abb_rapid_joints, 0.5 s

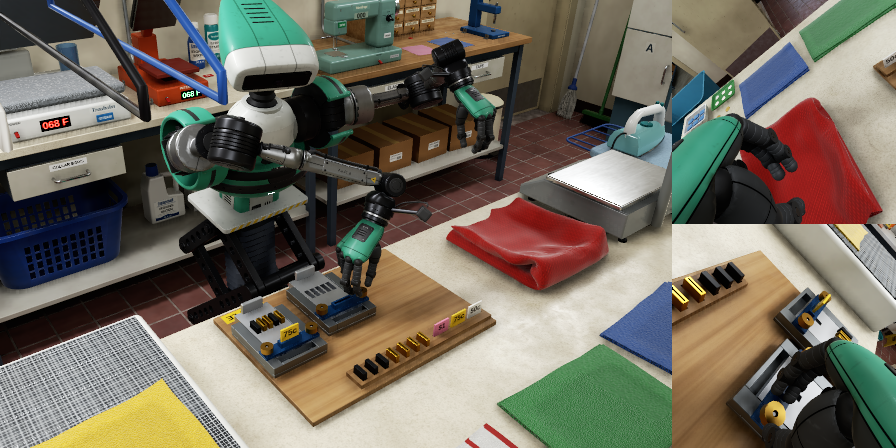R joints 125 12 -122 83 97 -99 142, 542 -107 72, 1 0 -100, 14 -99 0, 26, tips 15 26 124, 24 67 125, 6 68 126, -10 40 61, -22 40 55. L joints 107 73 -62 113 82 -93 37, 482 304 263, 1 0 -100, -100 0 -1, 24, tips 15 -28 124, 24 -66 125, 7 -66 125, -10 -40 66, -22 -39 60. Torso joints 214. Base. Camera 1347 -924 870, -64 59 -49, 67 74 2
T_ROB_R: MoveAbsJ [125.4,12.5,-121.8,83.2,97.0,-99.1,142.4], vmax, fine, tool0;
T_ROB_R: g_MoveTo 26.4;
T_ROB_R: Set_thumb [15.1,25.9,124.2];
T_ROB_R: Set_index [23.7,67.1,125.0];
T_ROB_R: Set_middle [6.2,67.6,125.5];
T_ROB_R: Set_ring [-9.8,40.0,60.7];
T_ROB_R: Set_little [-21.8,40.3,54.9];
T_ROB_L: MoveAbsJ [107.4,73.4,-62.1,112.8,82.3,-92.8,37.2], vmax, fine, tool0;
T_ROB_L: g_MoveTo 23.6;
T_ROB_L: Set_thumb [15.0,-27.6,124.3];
T_ROB_L: Set_index [24.0,-66.1,125.3];
T_ROB_L: Set_middle [6.7,-66.3,125.3];
T_ROB_L: Set_ring [-10.1,-39.9,66.2];
T_ROB_L: Set_little [-21.6,-38.7,59.7];
Set_torso [214.0];
Set_base [0.0,0.0,0.0];

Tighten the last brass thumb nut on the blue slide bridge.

T_ROB_R: MoveAbsJ [131.9,32.1,-123.5,109.5,73.5,-69.5,99.6], vmax, fine, tool0;
T_ROB_R: g_MoveTo 26.7;
T_ROB_R: Set_thumb [15.3,25.6,124.3];
T_ROB_R: Set_index [23.7,66.8,125.0];
T_ROB_R: Set_middle [6.2,67.5,125.5];
T_ROB_R: Set_ring [-10.0,40.4,66.0];
T_ROB_R: Set_little [-20.6,39.0,59.2];
T_ROB_L: Set_thumb [15.0,-27.2,124.3];
T_ROB_L: Set_index [23.6,-66.7,125.3];
T_ROB_L: Set_ring [-10.2,-39.9,66.1];
T_ROB_L: Set_little [-21.3,-38.7,59.8];
Set_base [0.1,0.0,0.0];
